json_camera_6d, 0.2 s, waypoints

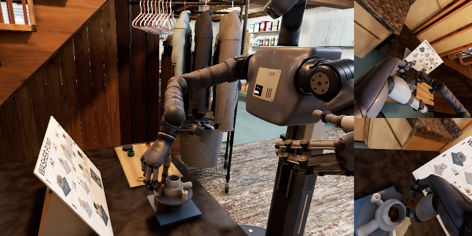R -57 207 717, -3 96 29, -53 23 -82, 32, tips 15 23 124, 24 69 125, 6 70 125, -10 41 65, -22 39 59. L 232 23 423, -50 -16 85, 77 -52 36, 96, tips 15 12 123, 21 -106 124, 4 -106 125, -13 -107 122, -28 -104 102. Base. Camera 1281, 3 -96 -29
{"right": {"position": [-0.057, 0.207, 0.717], "rotation": [0.848, 0.176, -0.499, -0.528, 0.230, -0.817], "gripper": 0.032, "thumb": [0.015, 0.023, 0.124], "index": [0.024, 0.069, 0.125], "middle": [0.006, 0.070, 0.125], "ring": [-0.010, 0.041, 0.065], "little": [-0.022, 0.039, 0.059]}, "left": {"position": [0.232, 0.023, 0.423], "rotation": [-0.382, -0.841, -0.383, 0.774, -0.517, 0.364], "gripper": 0.096, "thumb": [0.015, 0.012, 0.123], "index": [0.021, -0.106, 0.124], "middle": [0.004, -0.106, 0.125], "ring": [-0.013, -0.107, 0.122], "little": [-0.028, -0.104, 0.102]}, "base": [0.000, 0.000, 0.000]}

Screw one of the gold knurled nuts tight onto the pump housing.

{"right": {"position": [-0.057, 0.207, 0.717], "rotation": [0.951, 0.115, -0.287, -0.308, 0.267, -0.913], "gripper": 0.033, "thumb": [0.015, 0.023, 0.124], "index": [0.024, 0.070, 0.125], "middle": [0.006, 0.070, 0.125], "ring": [-0.010, 0.041, 0.065], "little": [-0.022, 0.039, 0.059]}, "left": {"position": [0.231, 0.024, 0.423], "rotation": [-0.382, -0.841, -0.382, 0.774, -0.517, 0.364], "gripper": 0.096, "thumb": [0.015, 0.012, 0.123], "index": [0.021, -0.106, 0.124], "middle": [0.004, -0.106, 0.125], "ring": [-0.013, -0.107, 0.122], "little": [-0.028, -0.104, 0.102]}, "base": [0.000, 0.000, 0.000]}
